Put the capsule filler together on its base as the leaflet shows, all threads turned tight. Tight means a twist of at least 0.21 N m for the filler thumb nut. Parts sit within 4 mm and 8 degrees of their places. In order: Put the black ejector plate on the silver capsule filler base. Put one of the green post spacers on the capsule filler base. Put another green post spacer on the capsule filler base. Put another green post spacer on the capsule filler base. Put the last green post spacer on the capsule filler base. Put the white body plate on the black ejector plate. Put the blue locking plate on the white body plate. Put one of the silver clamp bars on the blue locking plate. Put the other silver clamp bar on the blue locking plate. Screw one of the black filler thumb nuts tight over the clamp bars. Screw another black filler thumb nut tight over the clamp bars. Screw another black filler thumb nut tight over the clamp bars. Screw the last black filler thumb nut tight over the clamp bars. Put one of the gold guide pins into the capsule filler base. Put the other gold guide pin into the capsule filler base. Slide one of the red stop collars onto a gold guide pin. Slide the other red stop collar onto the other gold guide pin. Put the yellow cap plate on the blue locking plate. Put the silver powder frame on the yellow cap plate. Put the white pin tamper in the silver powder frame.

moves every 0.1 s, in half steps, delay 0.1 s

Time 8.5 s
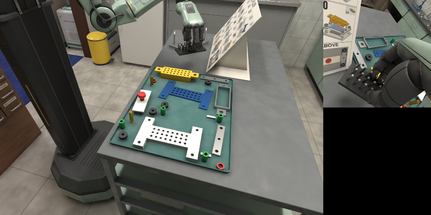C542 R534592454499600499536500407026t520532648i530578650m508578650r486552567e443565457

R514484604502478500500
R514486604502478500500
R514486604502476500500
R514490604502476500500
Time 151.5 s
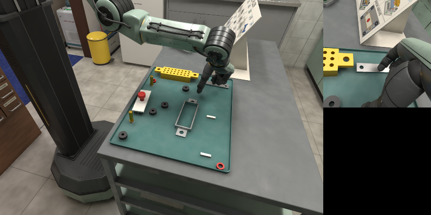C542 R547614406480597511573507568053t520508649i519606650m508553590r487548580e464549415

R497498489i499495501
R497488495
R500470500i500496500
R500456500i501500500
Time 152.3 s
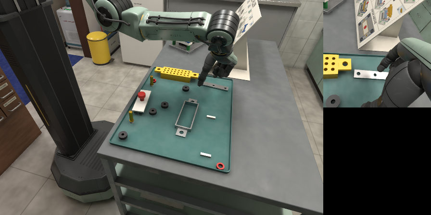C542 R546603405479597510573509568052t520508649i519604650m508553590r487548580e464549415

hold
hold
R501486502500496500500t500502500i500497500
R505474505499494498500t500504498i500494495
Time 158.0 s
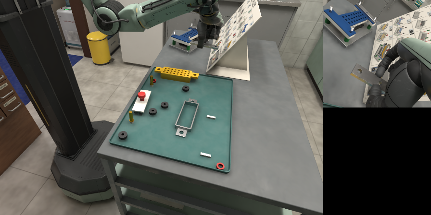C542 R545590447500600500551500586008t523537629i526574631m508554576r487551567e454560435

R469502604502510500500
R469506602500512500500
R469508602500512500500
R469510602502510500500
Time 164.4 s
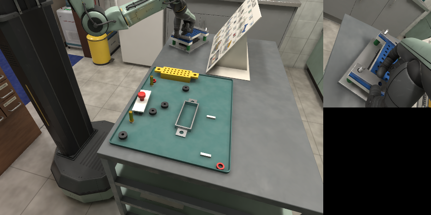C542 R529606501497600498562503578009t524536629i524574630m508554576r487552567e435568454

R502500499
R504498499
R502498500
R501498504
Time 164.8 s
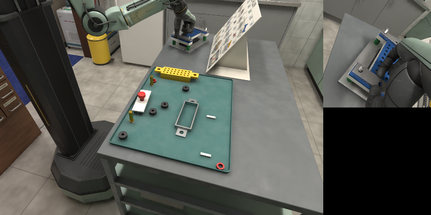C542 R529606501497600498562503578009t523536629i524573630m508554576r487552567e435568454

hold
R499498504500500500500
R495498503
hold
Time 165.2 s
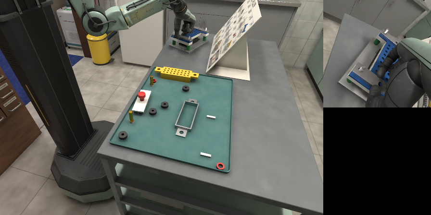C542 R529606501497600498563503578009t523536629i524573630m508554576r487552567e435568454

R496498499
R497500497
R499500496
R501500494
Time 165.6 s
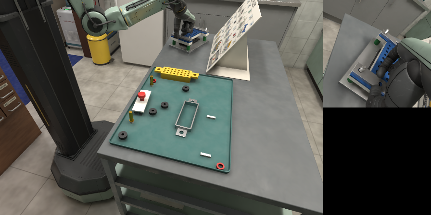C542 R528606501497600498563503578009t523536629i524574631m508554576r487552567e434569454

R505498497
R504498499
R504498501
R503498505
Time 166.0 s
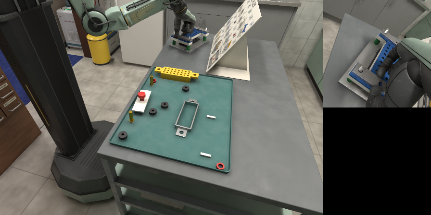C542 R529606501497600498563503578009t523536629i524573630m508554576r487552567e435568454

R501498506
R499500506
R495500505
R493500502
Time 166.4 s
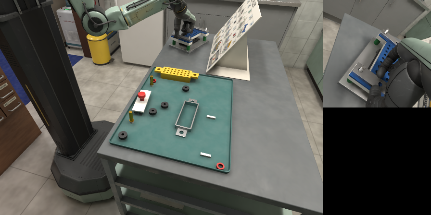C542 R529606502497600498563503578009t523536629i524573630m508554576r487552567e435568454

R498500500
R500502498
hold
R502500499
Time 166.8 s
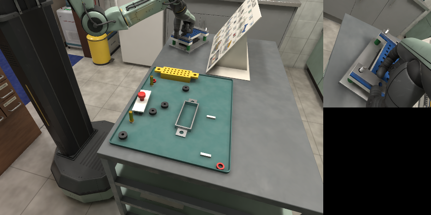C542 R529606501497600498563503578009t522536629i524573630m508554576r487552567e435568454

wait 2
R500502500t500512494i503488493
Rt500504498i501496498
R500500500t500499500i499500500
Ri499501500
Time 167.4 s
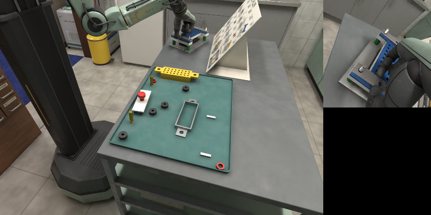C542 R529606501497600498563503578009t523536629i524574630m508554576r487552567e435568454

Rt500498500
Ri500501500
Rt500496500i500503500
Ri500504500
hold
Rt500501500
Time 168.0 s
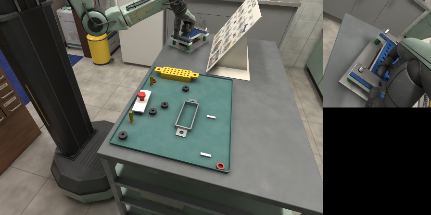C542 R529606501497600498562503578015t523531629i524577630m508554576r487552567e435568454

hold
Ri499501500
R500498500i499500500
hold
R500496500i500501500m500499503r500499503
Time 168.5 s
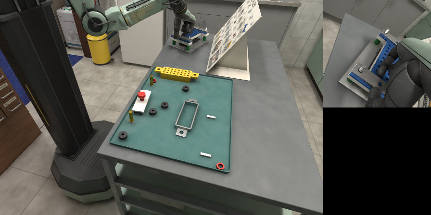C542 R529606501497600498562503578015t523532629i523579630m508554576r487552567e435568454

R500490500t500501500m500498508r500497507
R500484500m500498509r500497508
R500480500m500499508r500498508
R500480500m500500506
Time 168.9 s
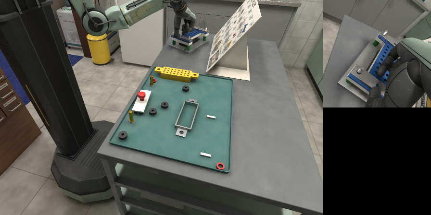C542 R529604501497600498562503578014t523533629i523580630m508552584r487549575e435568454

Rr500500504
hold
R500500500
hold
R500498500
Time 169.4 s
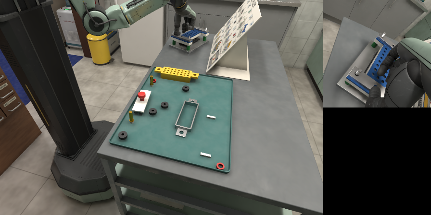C542 R529601501497600498562503578014t523533629i523580630m508552589r487548580e436568454

R500492500m500500501
R500486500
R500488500
hold
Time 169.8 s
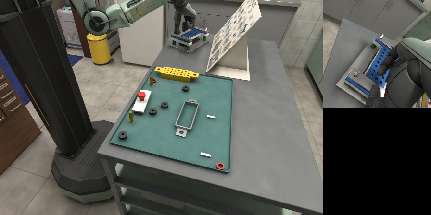C542 R529600501497600498562503578014t523533629i523580630m508552590r487548580e436568454

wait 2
Rt500499501i500501503
Rt500492509i500510512m499502513
Rt500478518i501527519m498512537
Rt500467518i505538515m499545555
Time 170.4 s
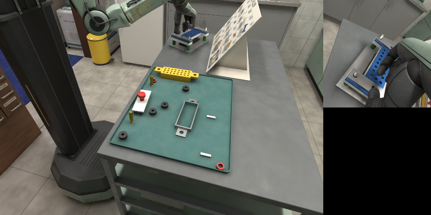C542 R529599501497600498562503578021t523529634i523586639m508552597r487548580e437568454

Rt498466510i506530507m501569545
Rt498476502i506514501m502552524
Rt497488499i504505500m502531503
Rt498494499i502504499m501513500
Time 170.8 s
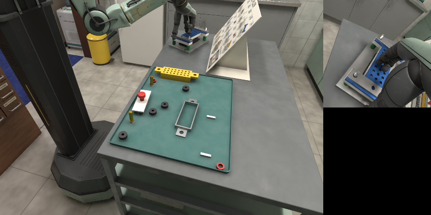C542 R529599501497600498562503578108t521491649i529621650m508615650r487548580e437568454

Rt499497499
Rm500505500
hold
R499492496t500508501i500496500m500496499
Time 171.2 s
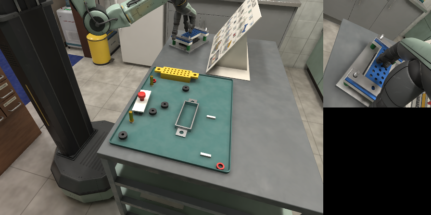C542 R529599501497600498562503578115t519487647i531624649m508625650r487548580e437568454

R498478491t500511501i500493500m500493500
R499464477t500514501i500490500m500490500
R501454455t500512500i500492499m500489500
R500456432t500511500i500492499m500489500
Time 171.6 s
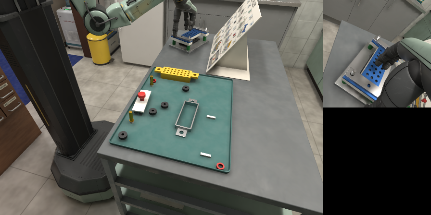C542 R529594498497600498562503578097t520500649i530615650m508617650r487548580e437568454

R498464413500498500500t500511500i500491500m500489500
R497476403t500511500i500490500m500489500
R496484398t500511500i500490500m500489500
R496490396500498500500t500510500i500489500m500489500
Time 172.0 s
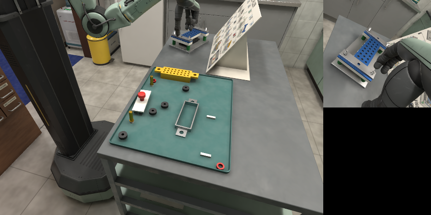C542 R528587478498600499562502579071t520513649i530603650m508603650r487548580e438568449

R496498396t500509500i500489500m500489500
R498504397500498502500t500508500i500489500m500489500
R498508397t500498500i500498500m500498500
R498512397498498500500t500506499i500496499m500497499r500500499
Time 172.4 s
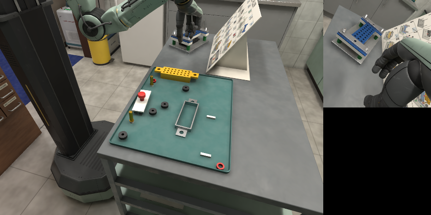C542 R527586456498600499561501580047t519524649i530590650m508590650r487548580e438568442

R498514397t500499500i500499500m500499500r500500501
R496516398500498500500t500504500i500495500m500496500r500500501
R496520398t500502501m500496501r500500501
R497522401t501508499i500497500m500497500r500500499
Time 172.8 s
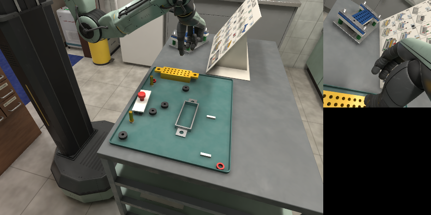C542 R527589433499600500559500580044t519525649i530587650m508588649r487548580e439567434

R498522405498498500500t502521495i499491498m500491497r500500496
R498524415t500502500i500499500m500499500r500500499
R498524430t499494501r500500501
R498524448i501504501m500504502
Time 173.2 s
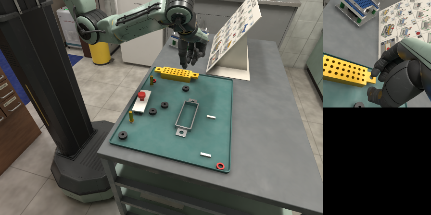C542 R526595413500600500559500581027t520536647i530582649m508582649r487548578e441565426

R500524467
R500518484
R499508496
hold
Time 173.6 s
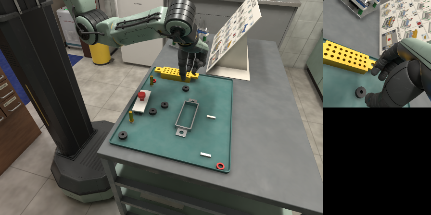C542 R526599407499600500559501581039t519527649i531585650m508585650r487548580e442564423

hold
hold
R500514500
R500530500
